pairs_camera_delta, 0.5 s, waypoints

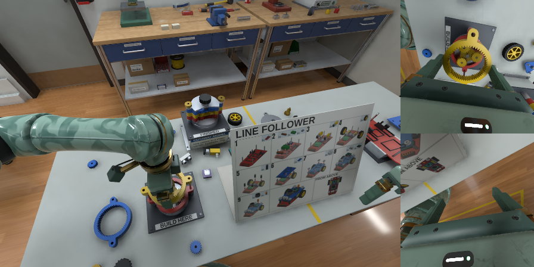R 496 173 446, 0 72 69, 100 -1 0, 110. L -92 137 460, 0 64 77, -20 -75 62, 103. Base. Head 0 50. Camera 568, 0 -64 -77

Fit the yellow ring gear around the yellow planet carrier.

L: position x=+1 y=+5 z=+7 rotation rx=+0.0 ry=-0.3 rz=-0.4 grip=-10 | base forward=+0 left=+0 turn_left=+0.0 | head pan=-0.1 tilt=+0.1
